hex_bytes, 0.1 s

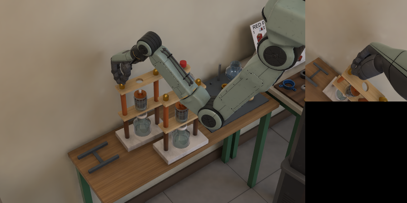R -148 1143 1355, -6 100 -2, -71 -3 71, 0, tips 21 50 148, 30 65 150, 8 67 149, -14 48 78. Base. Camera 1509, -2 68 73, 100 2 0

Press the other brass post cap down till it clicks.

800803827800800800FFF800800800800800800800800800800800800800800800
